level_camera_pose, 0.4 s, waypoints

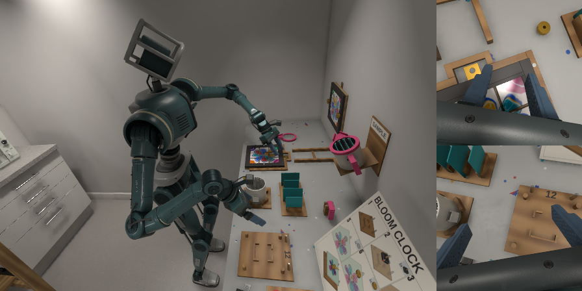R 29 589 514, 56 82 14, 25 0 -97, 110. L 219 671 960, 42 83 -38, -67 0 -74, 46. Base. Camera 751, -9 52 85, 99 16 0
R507647379556582514525500403110 L555668490542583462433500426046 B500500500

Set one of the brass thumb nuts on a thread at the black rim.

L565672461521581445407500463046
